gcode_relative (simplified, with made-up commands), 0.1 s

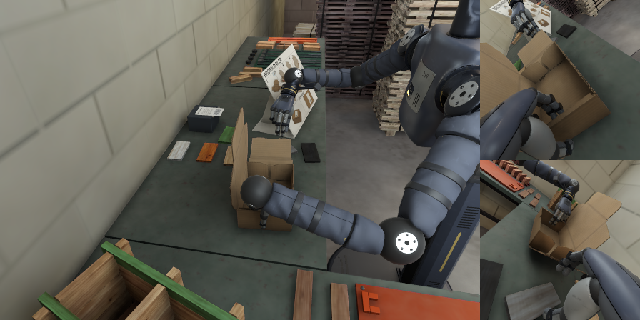R 490 -154 911, 7 30 -95, 23 92 31, 62, tips 15 9 124, 24 86 125, 6 86 125, -10 40 66, -22 39 60. L 519 263 866, 3 -3 -100, -3 100 -3, 36, tips 15 -21 125, 23 -72 125, 6 -72 125, -10 -40 65, -21 -40 59. Base. Camera 454 913 1528, 16 -80 -58, -99 -17 -4

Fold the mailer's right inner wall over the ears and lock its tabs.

T1 G91 G1 X-0.1 Y4.9 Z-5.1 A0.0 B0.0 C0.0 S62.5
T2 G91 G1 X0.0 Y0.0 Z0.0 A0.0 B0.0 C0.0 S35.3
